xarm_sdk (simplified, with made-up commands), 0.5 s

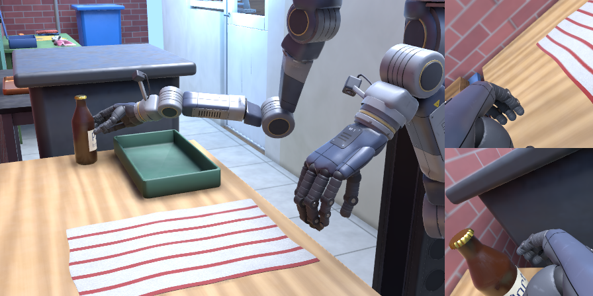R 585 -531 903, 90 1 -44, 1 -100 0, 78, tips 15 1 124, 21 93 126, 4 95 126, -12 94 122, -28 96 107. L 342 297 963, 0 0 -100, -100 0 0, 45, tips 15 -17 124, 21 -77 125, 4 -77 125, -12 -78 122, -27 -80 109. Base. Camera 724 870 1287, -33 -89 -31, -94 35 0
right.set_servo_cartesian([584.5, -530.7, 902.6, 179.8, -63.8, 0.8])
right.set_gripper_position(689)
right.move_thumb(15.2, 1.2, 124.5)
right.move_index(20.9, 93.1, 125.6)
right.move_middle(4.0, 94.8, 125.8)
right.move_ring(-12.4, 94.2, 121.7)
right.move_little(-27.8, 96.1, 106.5)
left.set_servo_cartesian([342.2, 297.2, 962.9, 179.8, 0.0, -90.0])
left.set_gripper_position(401)
left.move_thumb(15.1, -16.6, 124.0)
left.move_index(20.9, -76.8, 125.3)
left.move_middle(4.2, -77.1, 125.4)
left.move_ring(-12.4, -77.8, 121.7)
left.move_little(-27.4, -79.5, 109.3)
base.move(0.0, 0.0, 0.0)

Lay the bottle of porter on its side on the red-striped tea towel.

right.set_servo_cartesian([621.5, -530.7, 885.6, 179.7, -63.9, 0.6])
right.set_gripper_position(690)
right.move_thumb(15.1, 0.1, 124.7)
right.move_index(21.0, 94.0, 125.7)
right.move_middle(4.0, 93.8, 125.3)
right.move_ring(-12.5, 94.1, 121.7)
right.move_little(-27.2, 94.5, 107.4)
left.set_servo_cartesian([341.8, 297.4, 962.9, 179.9, -0.1, -90.0])
left.set_gripper_position(403)
left.move_thumb(15.3, -16.5, 124.0)
left.move_index(20.9, -77.3, 125.0)
left.move_middle(4.1, -77.2, 125.9)
left.move_ring(-12.5, -77.8, 121.6)
left.move_little(-27.3, -79.7, 109.3)
base.move(0.1, 0.0, 0.0)
